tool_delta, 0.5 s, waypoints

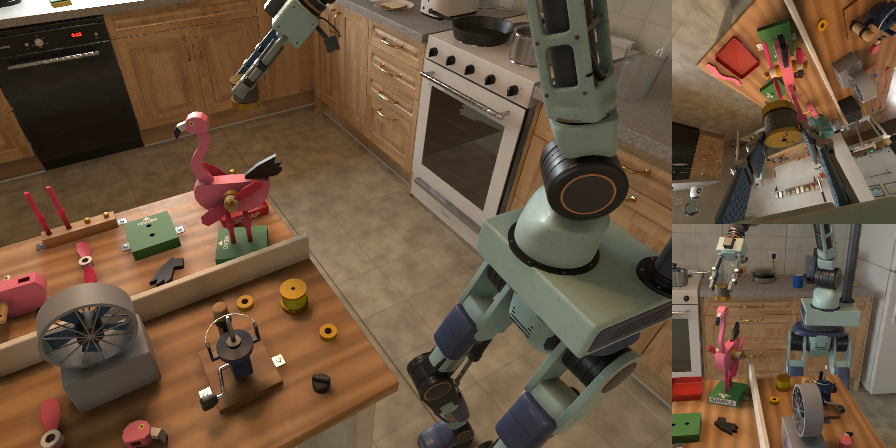R -182 350 845, -69 72 -8, 11 -1 -99, 54. Base. Camera 761, -1 65 76, 100 1 0

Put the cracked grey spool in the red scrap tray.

R520391544489499487491 B500500500
